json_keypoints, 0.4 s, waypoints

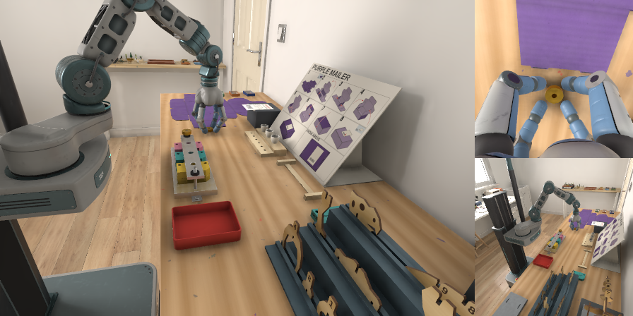R 491 317 819, 0 0 -100, 78 -62 0, 40, tips 0 -30 157, 29 0 157, 0 29 157, -29 0 158. Base. Camera 357 -639 1186, 23 86 -46, 97 -23 5
{"arm": {"points": [491.6, 316.5, 939.2, 467.8, 335.4, 819.3, 514.9, 298.1, 819.1], "thumb": [0.0, -29.8, 157.4], "index": [29.4, 0.0, 157.0], "middle": [0.0, 29.4, 157.2], "ring": [-29.3, 0.0, 157.5]}, "base": [0.0, 0.0, 0.000]}

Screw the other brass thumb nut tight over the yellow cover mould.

{"arm": {"points": [491.7, 316.8, 939.6, 471.4, 333.0, 819.7, 511.6, 301.1, 819.6], "thumb": [0.0, -24.8, 157.4], "index": [25.4, 0.0, 157.0], "middle": [0.0, 25.4, 157.2], "ring": [-24.3, 0.0, 157.5]}, "base": [-0.1, 0.0, 0.000]}
